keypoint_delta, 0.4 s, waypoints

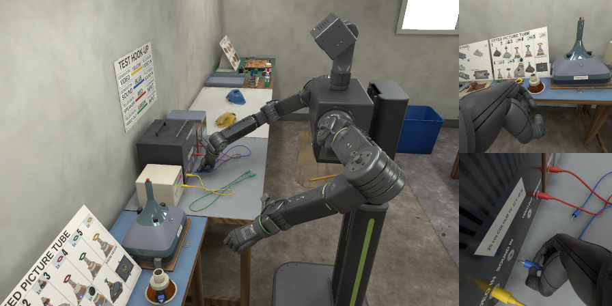R -163 881 1414, -60 68 -42, 11 59 80, 2, tips 15 27 91, 15 47 92, 5 37 55, -9 35 49, -18 34 44. L 12 748 795, -18 88 43, 93 0 37, 8, tips 15 -25 91, 15 -54 92, 5 -36 62, -9 -34 55, -18 -32 50. Base. Camera 911, -1 48 88, 100 1 0

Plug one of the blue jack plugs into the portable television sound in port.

R500500501500502504499497497t500503499i501496498m500500500r500500502l500500500 L500500500t500500500i500500500m500500500r500500500l500500500 B500500500
